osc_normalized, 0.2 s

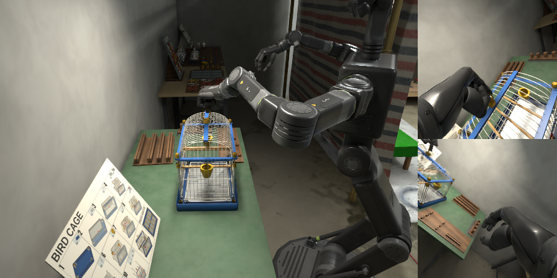R 492 -291 375, 26 22 -94, 72 60 35, 17, tips 15 31 124, 24 63 125, 7 63 125, -10 41 66, -21 39 60. L 495 289 338, 32 -13 -94, -94 9 -33, 0, tips 21 -44 80, 17 -48 125, 6 -43 74, -10 -40 66, -23 -39 60. Base. Camera -44 1230 752, 45 -78 -44, -87 -49 -2

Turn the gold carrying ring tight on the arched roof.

[-0.002, -0.006, 0.000, 0.000, 0.000, 0.000, 0.65, 0.000, 0.000, 0.000, 0.000, 0.000, 0.000, 0.000, 0.000, 0.000, 0.000, 0.000, 0.000, 0.000, 0.000, 0.000, -0.075, 0.060, 0.003, 0.000, 0.000, 0.000, 1.00, 0.000, 0.000, 0.000, -0.004, -0.007, 0.004, 0.000, 0.000, 0.000, 0.000, 0.000, 0.000, 0.000, 0.000, 0.000, 0.000, 0.000, 0.000]
